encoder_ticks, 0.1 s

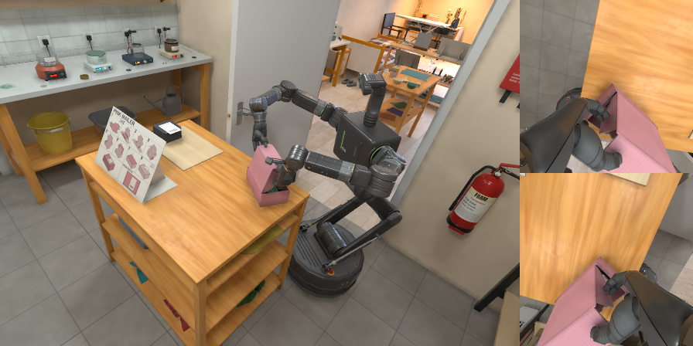R joints 114 40 -100 84 126 -75 124, 531 -93 1031, -9 90 -42, 7 -41 -91, 67, tips 15 5 124, 23 86 125, 6 86 126, -10 40 66, -22 39 60. L joints 118 38 -107 82 131 -74 120, 533 90 1032, -11 -90 -42, -8 -41 91, 65, tips 15 -6 124, 24 -86 125, 6 -86 125, -10 -40 66, -21 -39 60. Torso joints 230. Base. Camera 1031 1009 1807, -33 -73 -60, -94 33 11
3350,2504,905,3004,3482,1190,3458,67,15,5,124,23,86,125,6,86,126,-10,40,66,-22,39,60,3393,2483,834,2984,3538,1210,3412,65,15,-6,124,24,-86,125,6,-86,125,-10,-40,66,-21,-39,60,230,0,0,2048

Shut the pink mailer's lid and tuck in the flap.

3352,2551,900,3118,3398,1264,3437,51,16,9,124,24,86,125,7,86,126,-10,40,66,-21,39,60,3400,2529,827,3098,3454,1291,3390,64,15,-7,124,24,-86,125,6,-86,125,-10,-41,66,-21,-39,60,230,0,0,2048
